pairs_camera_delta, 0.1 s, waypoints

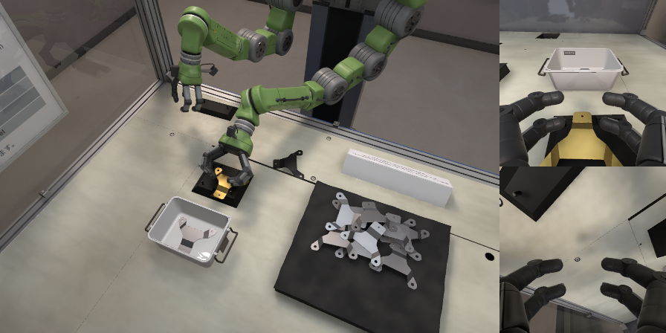R -206 -188 1069, -22 79 57, 47 60 -65, 46, tips 18 -31 130, 18 30 130, -18 30 130, -18 -30 130. L -81 41 921, -39 90 -17, -90 -33 30, 46, tips 18 31 131, 18 -31 130, -18 -31 130, -18 31 130. Camera 824, -3 -60 -80

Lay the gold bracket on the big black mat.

R: position x=+1 y=-1 z=+1 grip=+1 thumb thumb_x=+0 thumb_y=+0 thumb_z=+1 index index_x=+0 index_y=+0 index_z=+0 middle middle_x=+0 middle_y=+0 middle_z=+0 ring ring_x=+0 ring_y=+0 ring_z=+0 | L: position x=+0 y=+21 z=+24 rotation rx=-0.1 ry=+0.2 rz=+0.6 grip=+1 thumb thumb_x=+0 thumb_y=+0 thumb_z=+0 index index_x=+0 index_y=-1 index_z=+0 middle middle_x=+0 middle_y=-1 middle_z=+0 ring ring_x=+0 ring_y=+0 ring_z=-1
